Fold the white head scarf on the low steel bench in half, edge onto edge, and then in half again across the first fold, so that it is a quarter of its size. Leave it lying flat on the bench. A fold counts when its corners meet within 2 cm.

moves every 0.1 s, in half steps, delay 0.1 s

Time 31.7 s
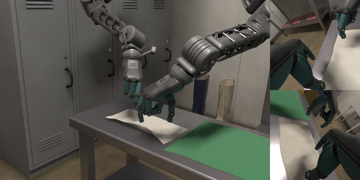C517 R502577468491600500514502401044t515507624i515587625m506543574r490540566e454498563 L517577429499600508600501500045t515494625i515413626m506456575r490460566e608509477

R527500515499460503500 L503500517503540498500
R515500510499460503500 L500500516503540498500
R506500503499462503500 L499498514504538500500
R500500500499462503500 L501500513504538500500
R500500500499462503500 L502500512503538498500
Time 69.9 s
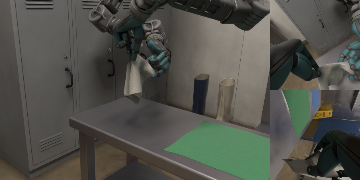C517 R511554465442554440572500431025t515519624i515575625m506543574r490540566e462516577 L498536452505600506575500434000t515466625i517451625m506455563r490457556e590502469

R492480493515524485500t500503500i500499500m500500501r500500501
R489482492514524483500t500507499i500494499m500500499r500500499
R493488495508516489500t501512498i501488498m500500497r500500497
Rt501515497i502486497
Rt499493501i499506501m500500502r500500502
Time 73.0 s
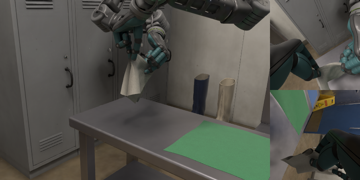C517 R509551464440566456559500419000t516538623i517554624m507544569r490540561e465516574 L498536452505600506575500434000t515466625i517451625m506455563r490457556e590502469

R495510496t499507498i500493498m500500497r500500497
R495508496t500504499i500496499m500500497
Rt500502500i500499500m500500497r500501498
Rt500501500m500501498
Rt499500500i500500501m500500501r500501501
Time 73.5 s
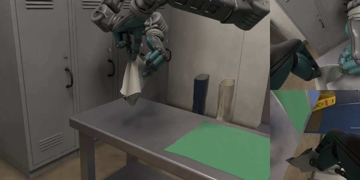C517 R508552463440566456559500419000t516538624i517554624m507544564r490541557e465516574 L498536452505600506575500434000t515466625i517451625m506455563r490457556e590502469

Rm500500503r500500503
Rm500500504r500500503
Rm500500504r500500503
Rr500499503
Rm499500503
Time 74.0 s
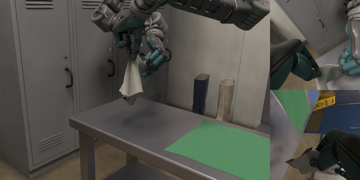C517 R508552463440566456559500419000t515537623i517555625m507544569r490541561e465516574 L498536452505600506575500434000t515466625i517451625m506455563r490457556e590502469

Rt500500501i500501500r500500502
hold
Rm500500501r500500501
Ri500499500
hold
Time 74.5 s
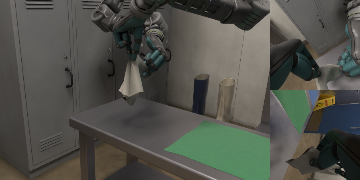C517 R508552463440566456559500419000t515537624i517555625m506544572r490541564e465516574 L498536452505600506575500434000t515466625i517451625m506455563r490457556e590502469

Rm500500501r500500501
Rt500501500
hold
hold
Ri500499500
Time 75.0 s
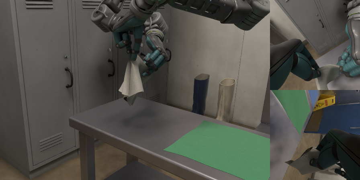C517 R508552463440566456559500419000t515538625i516555626m506544573r490541565e465516574 L498536452505600506575500434000t515466625i517451625m506455563r490457556e590502469

hold
hold
Rt500501500i500498500
hold
Rt500502499
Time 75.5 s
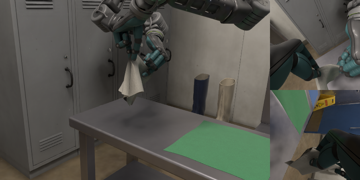C517 R508552463440566456559500419000t515537625i516554626m506544573r490541565e465516574 L498536452505600506575500434000t515466625i517451625m506455563r490457556e590502469

Rt500503499i500498499
hold
hold
hold
Rt501506498i501494498
Rt501511496i502488496m500500498r500500498
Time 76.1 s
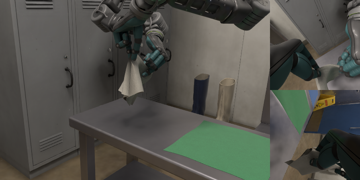C517 R508552463440566456559500419000t515538624i516554626m506544573r490541565e465516574 L498536452505600506575500434000t515466625i517451625m506455563r490457556e590502469

Rt502517494i503483493m500500497r500500497
Rt502518493i503482492m500500497
R503500501501500497500m500500497r500500497 L502502499
R508502498505498493500m500500497r500500497 L506508494
R517504493507494484500i496484493m500500497 L513516486499500498500
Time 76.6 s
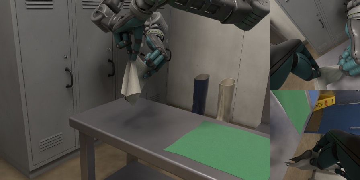C517 R509553463441568456559500420000t513540623i525551625m506544568r490541560e466516573 L498537452505600506575500434000t515466625i517451625m506455563r490457556e590502469

R527504487512490477500m500500497r500501497 L521524477498500497500
R537504480516488471500m500500497 L529532470495500496500
R545508470518488467500i495488495m500500497r500501498 L536540462495500496500
R550512463521486468500t506514495m500501498r500501498 L540542457495500496500
R553512459521486468500m500501498 L544542455495500496500
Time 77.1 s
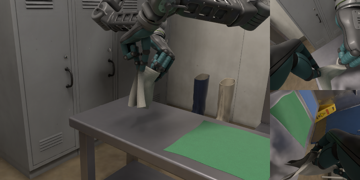C517 R519556457465586463567495426000t510543622i525548625m506544564r490542557e468512566 L507546444509600503575495434000t515466625i517452625m506455563r490457556e594502469

R550510458519486469500r499501499e514454439 L543542453494500494500
R547510460520486470500e508438432 L540540457494500494500
R537508464519486473500e512436436 L534536463495500496500
R530506467517488477500e522448449 L528530468496500497500
R523504476513492482500e524464464 L521522477498500497500
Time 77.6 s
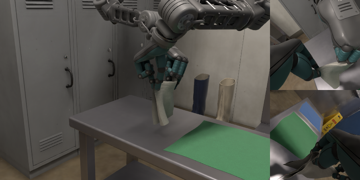C517 R531558447491597476573490433000t510544622i525548625m506545562r489543556e473498551 L517556433513599499574489434000t515466625i517452625m506455563r490457556e596501468

R516502487508494489500 L514514488
R507502496503496494500 L504506495
R503500501
R501500502502500499500
L500500500
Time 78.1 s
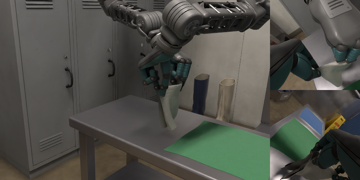C517 R533559446498598479574488434000t510544622i525548625m506545562r489543556e476496548 L519558431514599499574488434000t515466625i517452625m506455563r490457556e596501468

Ri494488494
hold
hold
Rt510513496i500485493
hold
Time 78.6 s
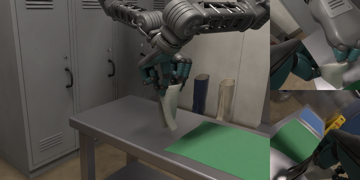C517 R534559446498598480574488434000t507544622i520550625m506545562r489543556e476496548 L519558431514599499574488434000t515466625i517452625m506455563r490457556e596501468

hold
hold
hold
hold
hold
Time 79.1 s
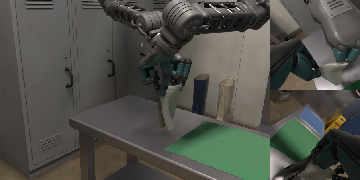C517 R534559446498598480574488434000t508544622i522549625m506545562r489543556e476496548 L519558431514599499574488434000t515466625i517452625m506455563r490457556e596501468

hold
hold
hold
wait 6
R499502498
R497504495
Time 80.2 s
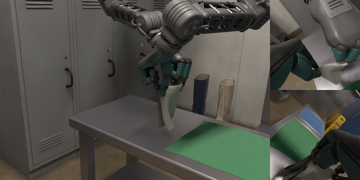C517 R533559445498598480574488434000t508544622i522549625m506545562r489543556e476496548 L519558431514599499574488434000t515466625i517452625m506455563r490457556e596501468

R497506495t508508497i497490495m500499503r501499502
R498506497t507499501i495500499m500498507r501499505
Rt507492502i495507500m500500508r500498509
Rt510491503i497508501m500501508r500498508
Rt510493502i497507500m500500507r500499505
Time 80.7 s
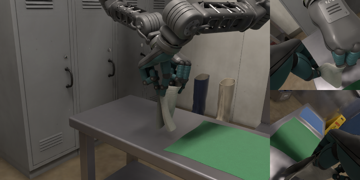C517 R533560445498598480574488434000t513537624i517556625m506544571r490540564e477496548 L519558431514599499574488434000t515466625i517452625m506455563r490457556e596501468

R499500498t506496501m500500506
Rt501500500
Rt498501500m500500503
hold
Rt499506499i500496499m500500499
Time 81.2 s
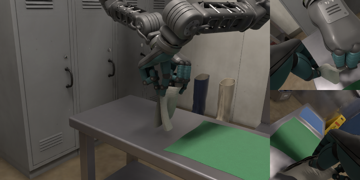C517 R533560445498598480574488434002t515535625i515561625m507544577r490540566e477496548 L519558431514599499574488434000t515466625i517452625m506455563r490457556e596501468

Rt501511497i502490497m499499497r500500498
Rt501513495i502487496m499499497r500500497
Rt500508497i501491497m500500497
Rt500506498i501494498m500500497r500500497
Rt500505499i501496499m500500497r500500497
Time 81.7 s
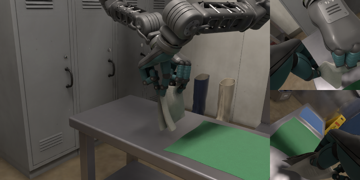C517 R533560445498598480574488434000t516540624i516556624m507543572r490540562e477496548 L519558431514599499574488434000t515466625i517452625m506455563r490457556e596501468

Rt500504499m500500497
Rt500503499i500497499m500500497r500500497
Rt500502499i500498499m500500497r500501498
Rt500501500i500499500m500501498r500501500
Rm500501500r500501502
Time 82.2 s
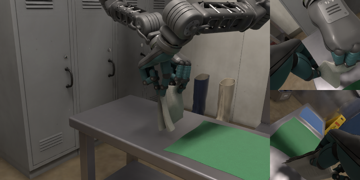C517 R533560445498598480574488434000t516539624i516557625m506544567r490541559e477496548 L519558431514599499574488434000t515466625i517452625m506455563r490457556e596501468

Rt499500500i499500500m500500502r500500503
Rm500500503
Rr500499502
Rm500500502r500499502
hold
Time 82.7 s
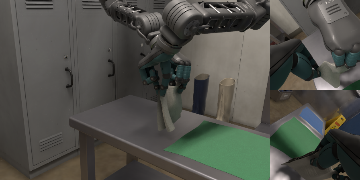C517 R533560445498598480574488434000t515539624i516557625m507544571r490540563e477496548 L519558431514599499574488434000t515466625i517452625m506455563r490457556e596501468

Rm500500502
Rr500500501
hold
hold
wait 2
R500500504494502506500r500500501 L499494503
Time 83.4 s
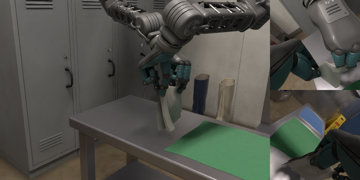C517 R533560445498598480574488434000t515539624i516557625m507544572r490540564e477496548 L519558431514599499574488434000t515466625i517452625m506455563r490457556e596501468

R499500507487502514500 L500488504501500502500
R499502510482504521500 L499482507502500503500
R499504510480504525500 L499478510505500504500
R499504507476504527500 L499476510505500504500
R497504506474506528500 L500476509503500505500
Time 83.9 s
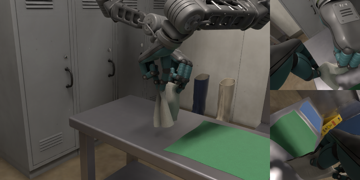C517 R532560446477590463574492433000t515539624i516557625m507544572r490540565e474499551 L518552433511599501575492434000t515466625i517452625m506455563r490457556e598501468

R496504505473506529500 L500476509503500505500
R495504503474504531500 L500478509505500504500
R493504499474504531500e513520511 L499480507505500504500
R491504496474504531500 L499480507
R490506494474502531500 L499482507502500503500
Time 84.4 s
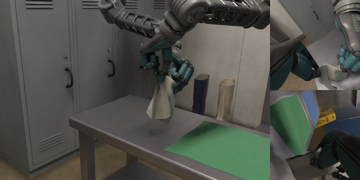C517 R529560446455572447573495432000t515539624i516557625m507544572r490540565e476505555 L518547436507600504575497434000t515466625i517452625m506455563r490457556e600500468

R490508494475502532500 L498484505504500503500
R489506492475502530500e528524514 L498486505504500503500
R490506490478502526500e532526517 L498488505
R492506493484502520500e526520513 L499494503501500502500
R495504496489500513500i500501500 L500498500
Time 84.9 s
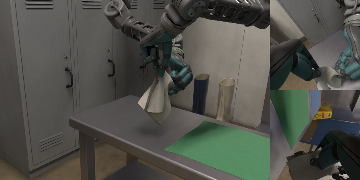C517 R526561443439547436572499431000t515539624i516557625m507544572r490540565e483511558 L518544437505600506575500433000t515466625i517452625m506455563r490457556e601500468

R496500497495500507500t500498500m500500501
Rt500495501i499503501r500500501
Rt500493501i499504501m500500502
Rt500495500
Ri500503500
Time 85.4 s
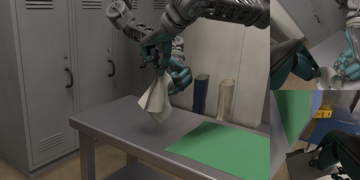C517 R525561443438544435572500431004t515533625i515561626m507544574r490540566e484511558 L518544437505600506575500434000t515466625i517452625m506455563r490457556e601500468

hold
Rm499500500
Ri500499500
Ri500499500
hold
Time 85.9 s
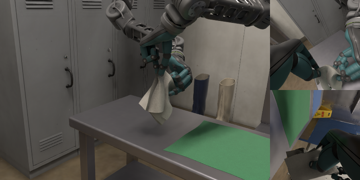C517 R525561443438544435572500431005t515532624i516562626m506544575r490540566e484511558 L518544437505600506575500434000t515466625i517452625m506455563r490457556e601500468

hold
hold
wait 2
Rt500503500i500496499
Rt501509498i501490497m501500497r500500498
Rt502515495i503484494r500500497
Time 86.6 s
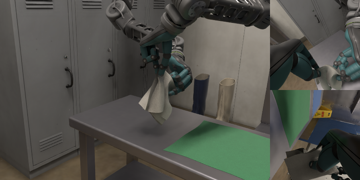C517 R525561443438544435572500431003t515534624i516559625m506544574r490540566e484511558 L518544437505600506575500434000t515466625i517452625m506455563r490457556e601500468

Rt502515495i503486495m500500497r500500497
R502500499501500497500m500500497r500500497
R503496501505500493500m500500497r500500497
R505492504514500488500i501488495m500500497r500500497 L499500498
R506488506522500481500t500511496m500500497r500500497 L500502496
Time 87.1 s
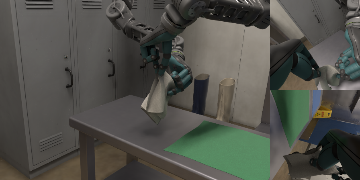C517 R526561443440548436572499431000t516539623i518554624m506544569r490540561e483511558 L518544437505600506575500434000t515466625i517452625m506455563r490457556e601500468

R507488505526498477500t500510497i500490497m500500497r500501497 L499506494
R507488505527498474500t500508497i501491497m500500497 L498510492
R507490505528498473500i501492498m500500497r500501498 L496512493
R505492504529498475500t500506498i501495498m500500497r500501498 L497516495
R504494503529498475500t500504499i500497499m500501498r500501499 L499520494
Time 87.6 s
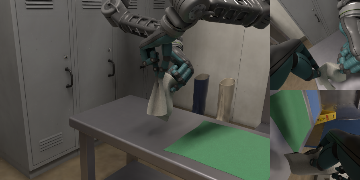C517 R529559445454573450573500432000t515538623i516554624m506544564r490542557e478506555 L517546435505600506575500434000t515466625i517452625m506455563r490457556e599501468

R504498500528500473500t500503500i500499500m500500501r500501501e489468476 L499524494
R503502498528500473500t500501500m500500503r500500503e488458470 L499526494
R501506497529498475500i500499500m500499504r500499503 L499528494
R498510497529498475500i500499500m500499504r500499503 L499532494
R501512497529498475500m500500504r500499503e513478479 L498536497
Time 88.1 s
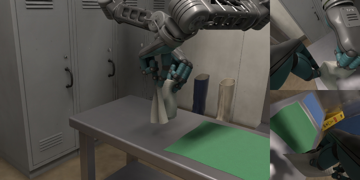C517 R530560446474592471574500433000t515537624i516554625m507544567r490542559e477498549 L517553433505600506575500434000t515466625i517452625m506455563r490457556e597502469

R501514497524500477500i500501500m500500503r500499503e516478480 L499538498
R501518497518500483500t499500500m500500502r500499503e518484483 L499536498
R500520500512500489500m500500502e517492490 L500532500
R501520502 L500524500
R501516502r500500501 L500516500
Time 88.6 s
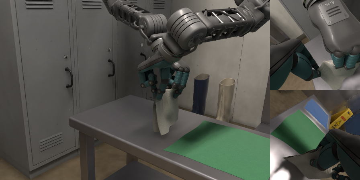C517 R530565446489598487575500433000t515537624i516555625m507544571r490540563e481495546 L517562433505600506575500434000t515466625i517452625m506455563r490457556e594503470

R500512500t501500500m500500501 L500510500
Rr500500501 L500506500
L500502500
R500500500
Rm500500501
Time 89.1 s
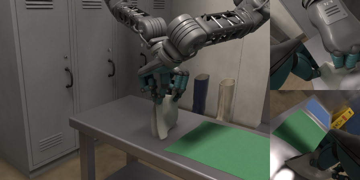C517 R530567446489599487575500433000t515537624i516556625m507544572r490540564e482495546 L517564433505600506575500434000t515466625i517452625m506455563r490457556e594503471

hold
hold
hold
hold
hold
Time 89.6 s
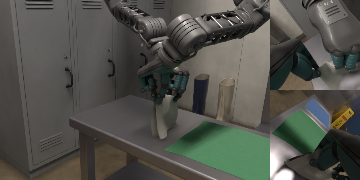C517 R530567446489598487575500433000t515537624i516556625m507544573r490540564e482495546 L517564433505600506575500434000t515466625i517452625m506455563r490457556e594503471

hold
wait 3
Rt500496501i500504501r500500501
Rt500490501i499510501m500500501
Rt500486500i499514500r500500501
Rr500500501
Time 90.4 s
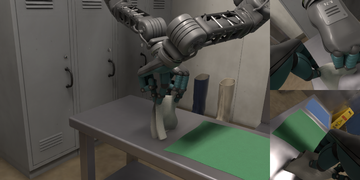C517 R530567446489598487575500433010t515529625i516565626m507544574r490540565e482495546 L517564433505600506575500434000t515466625i517452625m506455563r490457556e594503471

hold
hold
hold
hold
R502496503
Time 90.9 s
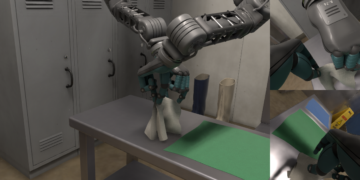C517 R530567446489598487575500433019t515523624i515570625m507544574r490540566e482495546 L517564433505600506575500434000t515466625i517452625m506455563r490457556e594503471

R506492506
hold
hold
hold
R501502502494500506500t500493500i500507500
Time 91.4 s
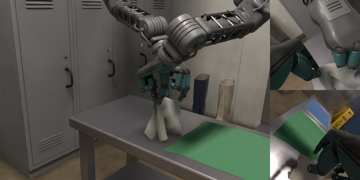C517 R531566447489598487575500433019t515523624i515570625m507544574r490540566e481495546 L517564433505600506575500434000t515466625i517452625m506455563r490457556e594503471

R502504503486498512500
R502508503478498519500
R502514503474498523500
R503524505472498524500
R503528505472498524500
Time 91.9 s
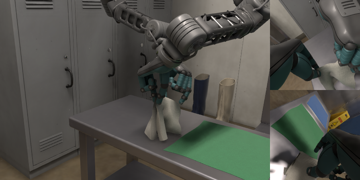C517 R531569447471590467576500434029t515516624i515577625m507544574r490540566e478498549 L517564433505600506575500434000t515466625i517452625m506455563r490457556e594503471

R502528503477498520500e513536523
R501522502483498514500e514534522
R498512501e510520513
R499502498497500502500
hold
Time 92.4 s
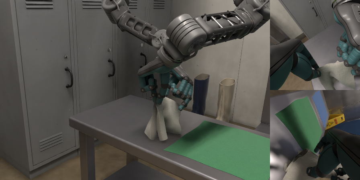C517 R531573447464583457576500435029t515516624i515577625m507544574r490540566e481504553 L517564433505600506575500434000t515466625i517452625m506455563r490457556e594504470

hold
Rt500505500i500495500
hold
Rt500505500i500495500
Rt500504500i500495500
